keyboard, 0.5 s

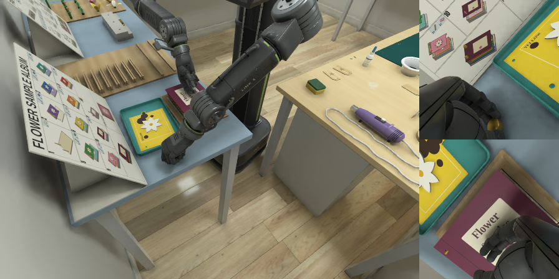R -55 482 629, 49 21 -85, -11 98 18, 18, tips 13 24 104, 20 55 105, 6 55 105, -8 34 56, -18 33 50. L -97 555 391, 0 100 0, 93 0 37, 13, tips 13 -25 105, 20 -49 106, 5 -51 106, -8 -34 55, -18 -33 50. Base. Camera 1368, 1 77 64, 100 -1 0

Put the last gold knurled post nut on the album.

R> z4 L> d3 r35 w12 q5 x13 thumb 2 -14 -3 index -1 3 -3 middle -1 6 -2 ring 0 0 -3 little 1 0 -3
